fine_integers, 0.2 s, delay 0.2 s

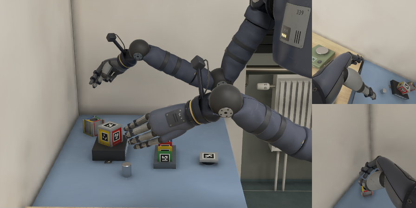R 629 -460 201, 67 1 -74, 2 -100 0, 6, tips 15 36 124, 24 59 126, 6 56 125, -10 40 66, -21 39 60. L 603 155 275, 11 -85 -52, -98 -17 8, 96, tips 15 12 123, 21 -106 124, 4 -106 125, -13 -107 122, -28 -104 102. Camera 910 1201 718, -28 -90 -34, -95 30 -1
62903,-46008,20148,-29287,-245,-11211,631,1505,3614,12440,2387,5856,12553,621,5634,12510,-1008,4044,6582,-2133,3944,5970,60333,15497,27470,17711,-14201,9134,9600,1503,1196,12309,2112,-10563,12425,397,-10617,12530,-1256,-10692,12153,-2815,-10436,10223

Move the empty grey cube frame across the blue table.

62960,-46201,19174,-29436,-991,-10847,2095,1511,2469,12443,2299,6689,12474,623,6827,12525,-1013,4042,6590,-2108,3947,5978,60371,15489,27449,17725,-14185,9140,9600,1502,1195,12310,2112,-10563,12425,397,-10616,12531,-1257,-10692,12153,-2815,-10436,10223
